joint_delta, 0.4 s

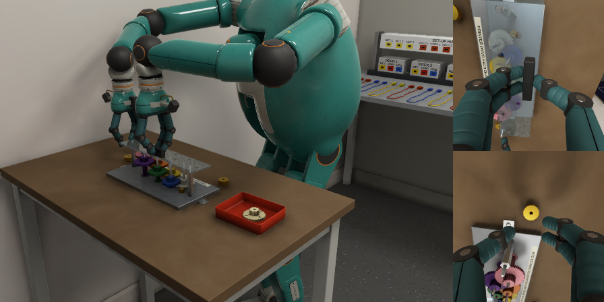R joints 90 32 -83 78 87 -77 -151, 505 -42 75, -1 0 -100, -81 -58 1, 35, tips 0 -26 145, 12 26 147, -12 26 147. L joints 72 55 -56 97 -101 93 78, 485 208 127, -1 1 -100, 91 41 -1, 7, tips 0 12 145, 12 -12 146, -12 -12 146. Torso joints 471. Base. Camera 741 1223 506, -38 -86 -35, -92 40 0

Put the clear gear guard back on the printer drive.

R475494490479485523458501t500500500i500500500m500500500 L522433483487484508552493t500481491i500517492m500514494 B500500500
